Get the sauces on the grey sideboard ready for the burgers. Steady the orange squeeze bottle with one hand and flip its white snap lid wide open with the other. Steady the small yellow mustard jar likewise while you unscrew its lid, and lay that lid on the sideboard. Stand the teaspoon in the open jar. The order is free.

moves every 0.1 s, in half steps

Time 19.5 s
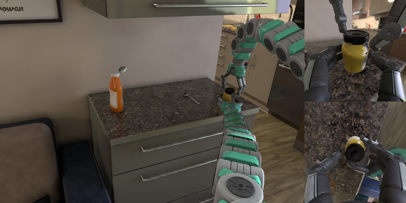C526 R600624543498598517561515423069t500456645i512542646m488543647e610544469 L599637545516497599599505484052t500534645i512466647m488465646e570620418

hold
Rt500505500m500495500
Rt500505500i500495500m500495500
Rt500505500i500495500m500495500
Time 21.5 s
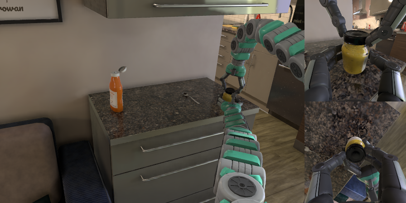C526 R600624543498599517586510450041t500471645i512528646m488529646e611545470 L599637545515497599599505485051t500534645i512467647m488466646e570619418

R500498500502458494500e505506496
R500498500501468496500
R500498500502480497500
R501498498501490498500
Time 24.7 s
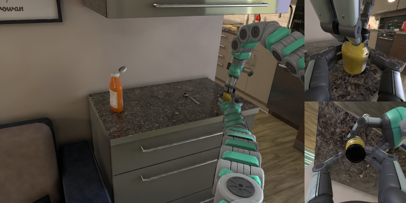C526 R600623543497599517453514413041t500471645i512528646m488529647e620553471 L599637545516497599599505484051t500534645i512467646m488466647e570620418

R500498500503404482500e521520506
R498498499502418484500e538540513
R501496498500448490500e532530511
R501494498500478497500
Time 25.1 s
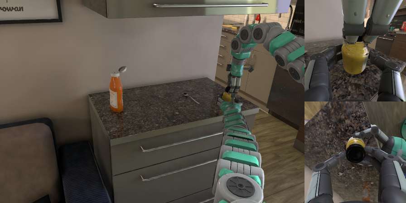C526 R600622543498598517501517402041t500471645i512528646m488529647e625558473 L599637545516497599599505484051t500534645i512467646m488466647e570620418

R501496498
hold
R500500500
hold
hold
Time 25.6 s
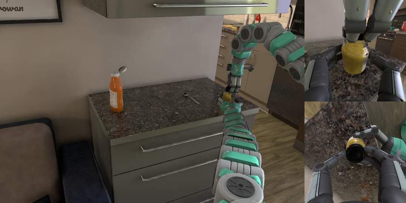C526 R600622543498599517502517401041t500471645i512528646m488529647e625558473 L599637545516497599599505484051t500534645i512467646m488466647e570620418

R501496498
R497490498
R485486496
R468488496497500500500
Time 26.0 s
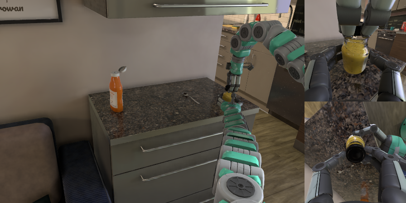C526 R598620542498599517502517401041t500471645i512528646m488529647e625557473 L599637545516497599599505484051t500534645i512467646m488466647e570620418

R438500496493500500500 L499500502496500499500
R409512494490500500500 L498500503491500498500
R394528488488500499500t500531488i500474491m500474491 L499500504484500498500
R393540482488500499500 L502502507477500498500
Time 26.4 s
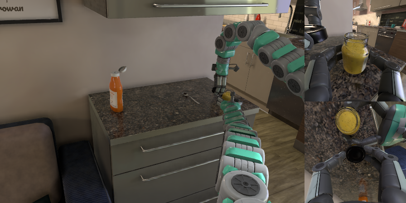C526 R579624540498600509502509400041t500471645i512528646m488529647e612558477 L599638545516506599599502484051t500534645i512467646m488466647e571616419

R398550473488500499500 L501504506480500497500
R404558468490500497500 L500506503486500499500
R417562467491500498500 L500508500
R428562469491500498500e444528498 L503504500
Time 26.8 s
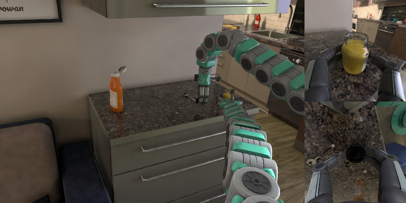C526 R560636533499600502501502400041t500471645i512528646m488529646e596565479 L599639546516514598599500484051t500534645i512467646m488466647e573610420

R456554479e453508492
R477544488498500499500e464494488
R492528497e482494491
R498516499e492500497
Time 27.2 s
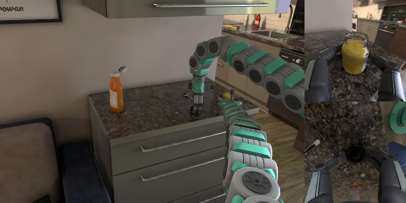C526 R555645530500600500502500400041t500471645i512528646m488529646e589566478 L599639546516514598599500484051t500534645i512467646m488466647e573610420

R500506503e498500499
Rt500524492i500480494m500480494 Lt500476494i500520495m500521495
R500500500t500508498i500493498m500493498 Lt500492499i500507499m500507499
Rt500499500i500501500m500501500 L500500500t500501500i500499500m500499500
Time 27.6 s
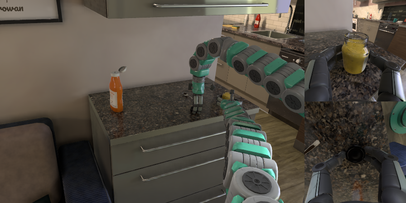C526 R555645530500600500502500400042t500469645i512529646m488529646e588567478 L599639546516514598599500484052t500535645i512466647m488465647e573610420

Rt500499500i500501500 Lt500501500
Rt500499500i500502500m500502500 Lt500501500i500498500m500498500
Rt500499500i500502500m500502500 Lt500501500i500498500m500498500
Rt500495500i500506500m500506500 Lt500505500i500494500m500495500
Rt500493500i500507500m500508500 Lt500512500i500488500m500489500
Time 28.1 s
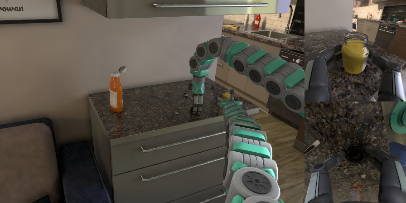C526 R555645530500600500502500400048t500467645i512532646m488532646e588566478 L599639546516514598599500484058t500538645i512463647m488462647e573610420

Rt500495500m500508500 Lt500514500i500487500m500488500
Ri500503500m500504500 Lt500510500
Rm500501500
Rm500499500
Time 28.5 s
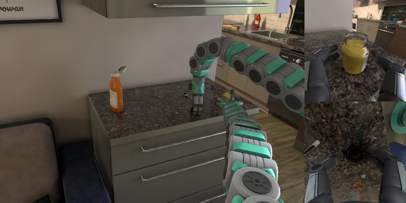C526 R555645530500600500502500400058t500462645i512537646m488538646e588566478 L599639546516514598599500484083t500551645i512450647m488451647e573610420

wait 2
Rm500499500
R500496500
R500490500 L498498496
R500470500 L497494480
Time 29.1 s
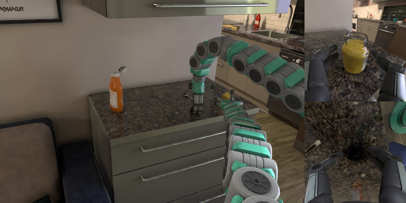C526 R555644530500600500502500400058t500462645i512537646m488537646e588566478 L599639545516514598599500484083t500551645i512450647m488451647e573610420

R499452502 L493488462
R499452502 L493480452
R500464497e494476498 L490482450
R501480498e489474494 L494490465
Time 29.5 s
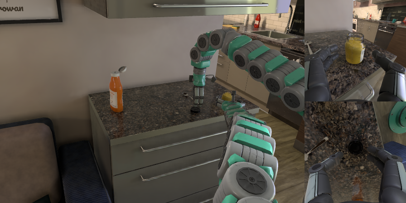C526 R555634530500600500502500400058t500462645i512537646m488537646e589562477 L597636536516513598599500484083t500551645i512450647m488451647e571601413

Re489482494 L496494485
hold
L501500498
hold
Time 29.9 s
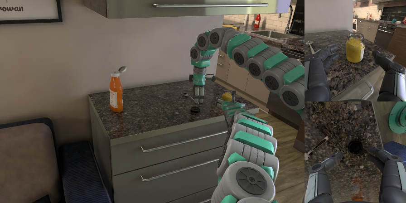C526 R555634530500600500502500400058t500462645i512537646m488537646e587559477 L597636534516514598599500484083t500551645i512450647m488451647e571600411

hold
hold
L500500500
R502500501
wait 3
Rt500498501i500502501m500501501
Rt500489503i500511502m500510502
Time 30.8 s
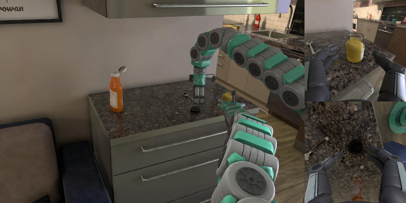C526 R555634530500600500502500400060t500461646i512538647m488538647e587559477 L597636534516514598599500484083t500551645i512450647m488451647e571600411

Rt500476503i500519502m500522502
Rt500471501i500530500m500532500
Rt500475498i500528498m500524499
Ri500519498m500518498
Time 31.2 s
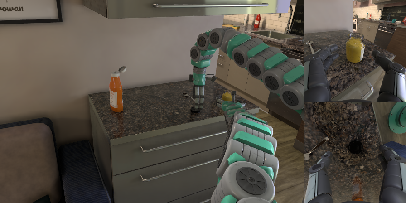C526 R555634530500600500502500400121t500431647i512569648m488568648e587559477 L597636534516514598599500484083t500551645i512450647m488451647e571600411

Rt500491497i500509498m500508498
hold
Rt500498499
hold
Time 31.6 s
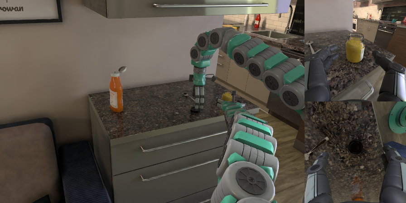C526 R555634530500600500502500400126t500425645i512574647m488574647e587559477 L597636534516514598599500484083t500551645i512450647m488451647e571600411

R502500501500502500500t500508500i500494500m500495500 L498500499
R502500504500504500500t500513500i500489500m500489500 L495498496
R502498511500510500500t500512500i500488500m500488500 L489498492500498503500
R503496520502516501500t500509500i500489500m500489500 L481496486502498504500
